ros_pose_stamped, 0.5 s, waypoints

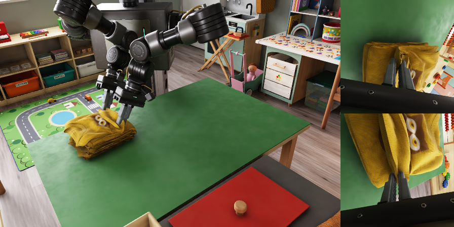R 383 -43 84, 51 -22 -83, 62 -57 54, 7. L 476 56 85, 39 -36 -85, 62 -58 53, 7. Base. Camera 1274 406 626, -84 -17 -52, -17 98 -5
right_pose: {position: {x: 0.3829, y: -0.0426, z: 0.0841}, orientation: {x: 0.865, y: 0.408, z: 0.195, w: 0.218}}
right_gripper: {position: 0.0065}
left_pose: {position: {x: 0.4755, y: 0.0555, z: 0.0846}, orientation: {x: 0.881, y: 0.385, z: 0.109, w: 0.250}}
left_gripper: {position: 0.0074}
base: {forward: 0.0000, left: 0.0000, turn_left: 0.000}

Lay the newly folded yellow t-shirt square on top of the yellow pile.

right_pose: {position: {x: 0.3896, y: -0.0493, z: 0.0902}, orientation: {x: 0.867, y: 0.404, z: 0.195, w: 0.218}}
right_gripper: {position: 0.0435}
left_pose: {position: {x: 0.4825, y: 0.0487, z: 0.0906}, orientation: {x: 0.881, y: 0.386, z: 0.110, w: 0.251}}
left_gripper: {position: 0.0444}
base: {forward: 0.0000, left: 0.0000, turn_left: -0.001}
